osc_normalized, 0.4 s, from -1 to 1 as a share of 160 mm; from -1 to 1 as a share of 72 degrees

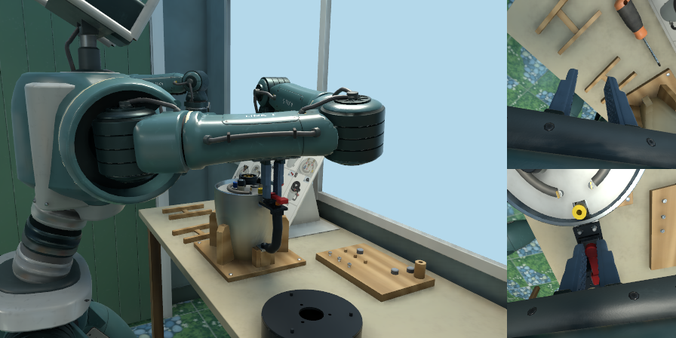R 369 -78 970, 0 0 -100, 100 0 0, 15. L 347 334 986, 0 1 -100, 59 -81 0, 34. Base. Camera -63 -829 1207, 45 87 -21, 89 -46 1

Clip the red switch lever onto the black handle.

[0.000, 0.000, 0.000, 0.000, 0.000, 0.000, 0.05, 0.000, 0.000, 0.000, 0.000, 0.000, 0.000, 0.37, 0.000, 0.000, 0.000]
